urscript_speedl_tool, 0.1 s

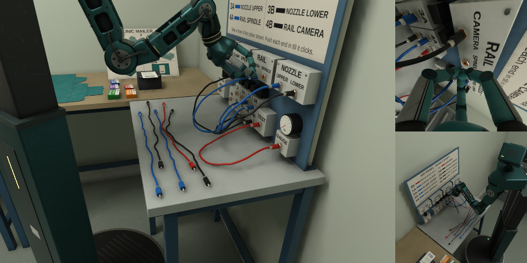R 175 209 813, 83 54 -14, 43 -77 -48, 0, tips 0 -11 149, 0 0 145, -10 6 151. Base. Camera 444, 1 46 89, 100 -2 0

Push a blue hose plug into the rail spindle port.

speedl(in_tool([0.012, 0.005, 0.022, -0.06, -0.14, 0.10]), a=5)
rq_move(239)
set_thumb([0.000, 0.000, 0.000])
set_index([0.000, 0.000, 0.000])
set_middle([0.000, 0.000, 0.000])
set_base([0.000, 0.000, 0.00])
